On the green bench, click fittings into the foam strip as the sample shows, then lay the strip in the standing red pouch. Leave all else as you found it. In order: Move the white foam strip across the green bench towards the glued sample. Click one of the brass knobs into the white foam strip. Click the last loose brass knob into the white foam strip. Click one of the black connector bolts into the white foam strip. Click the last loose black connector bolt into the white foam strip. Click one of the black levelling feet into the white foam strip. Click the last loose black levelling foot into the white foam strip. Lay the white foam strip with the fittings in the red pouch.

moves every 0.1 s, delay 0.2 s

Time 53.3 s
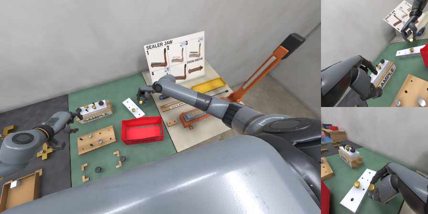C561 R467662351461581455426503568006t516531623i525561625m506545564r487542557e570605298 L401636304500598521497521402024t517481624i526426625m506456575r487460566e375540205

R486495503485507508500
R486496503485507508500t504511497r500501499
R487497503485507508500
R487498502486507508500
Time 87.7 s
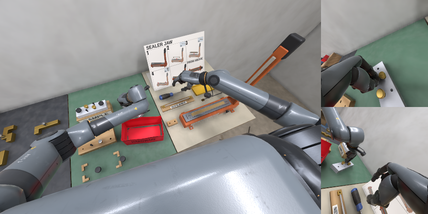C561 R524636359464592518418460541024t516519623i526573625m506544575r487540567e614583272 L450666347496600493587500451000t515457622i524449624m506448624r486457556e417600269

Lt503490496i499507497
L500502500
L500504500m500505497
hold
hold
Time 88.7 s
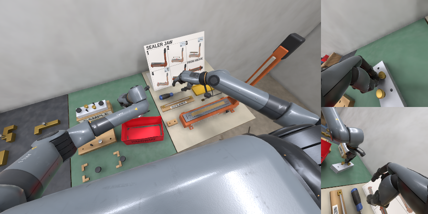C561 R524636359464592518418460541024t516519623i526573625m506544575r487540567e614583272 L450667347496600493587500451000t516458622i524448624m506447623r487458559e418600269

L499493500i501490500m500491501r500501505e496496502
L499488501t500510501i501491500m500491501
L500486500t499509501i501494500m500494501
L501486500t500502500i500501500m500500501
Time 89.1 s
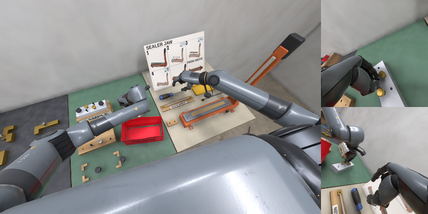C561 R524636359464592518418460541024t516519623i526573625m506544575r487540567e614583272 L451664347496600493587500451017t517469624i525435624m506435624r487460566e417599269

L500488500t500499500m500503500
L500493500
hold
Lm500501500
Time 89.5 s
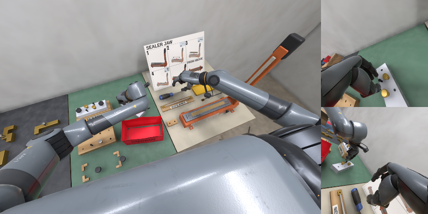C561 R524636359464592518418460541024t516519623i526573625m506544575r487540567e613583272 L451659347496600493587500451019t517471624i525436624m506435625r487460566e415599269

hold
hold
L496498495t500506500i501495500m500494500
L492496489
L485497480501500499500
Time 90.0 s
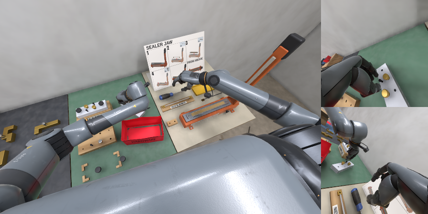C561 R524636359464592518418460541024t516519623i526573625m506544575r487540567e613583272 L450659346496600493587500451020t517472624i525435624m506435625r487460566e415599268

L479498472i500498500e472500476
L474497465501501499500e467497470
L471497461e466495463
L470497459501501499500e467492460
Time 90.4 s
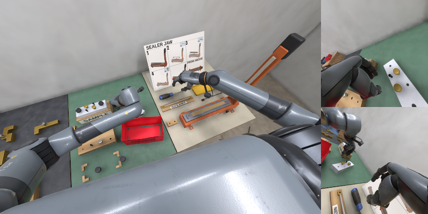C561 R524636359464592518418460541024t516519623i526573625m506544575r487540567e614583272 L442657334497600495587500450029t517476624i526430624m506430625r487460566e403599258

L470497459e468488459
L469497459501500500500e470485458
L469497459501501499500e473480457
L469498459e475475457
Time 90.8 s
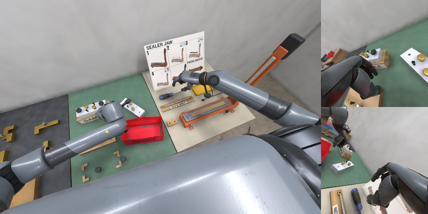C561 R524636359464592518418460541024t516519623i526573625m506544575r487540567e614583272 L426656314498600497586500449029t517476624i526430624m506430625r487460566e389593240

L469497459501500500500e478470458
L470497459501500499500e480465459
L471498461501501499500e484462463
L476504467e490468471
